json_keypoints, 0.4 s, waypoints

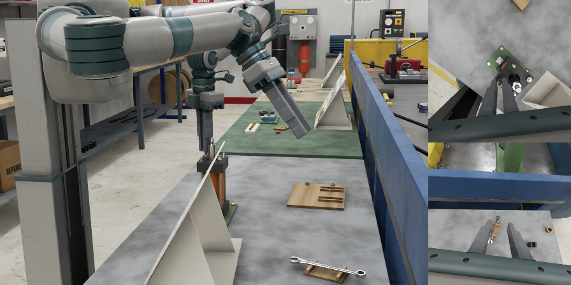R 654 -342 332, 57 -10 -82, -18 -98 0, 38. L 371 -1 203, 0 0 -100, 74 -68 0, 12. Base. Camera 676 -1420 561, -19 95 -23, 98 19 -3
{"right": {"points": [586.0, -329.7, 430.5, 659.1, -313.3, 332.3, 648.8, -370.8, 332.4]}, "left": {"points": [370.6, -0.9, 322.9, 382.3, -11.5, 202.8, 358.8, 10.1, 202.9]}, "base": [0.0, 0.0, 0.000]}

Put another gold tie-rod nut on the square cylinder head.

{"right": {"points": [586.1, -329.6, 430.5, 659.2, -313.2, 332.4, 648.9, -370.7, 332.5]}, "left": {"points": [370.1, -0.9, 312.6, 377.6, -7.4, 192.6, 362.9, 6.1, 192.6]}, "base": [0.1, 0.1, 0.000]}
